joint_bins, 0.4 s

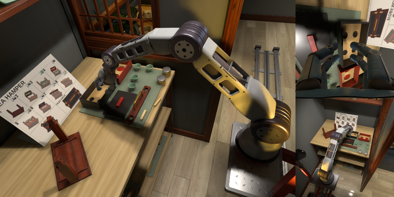R joints 6 45 73 5 37 -10, 1091 -68 126, 44 1 -90, 90 2 44, 28, tips 18 -22 146, 18 22 146, -18 22 146, -18 -22 146. Torso joints 338. Base. Camera 513 559 856, 31 -61 -72, -93 -36 -10

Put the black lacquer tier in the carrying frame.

129 132 128 127 122 130 45 128 131 128 128 124 128 128 124 128 128 132 128 128 128 128 128
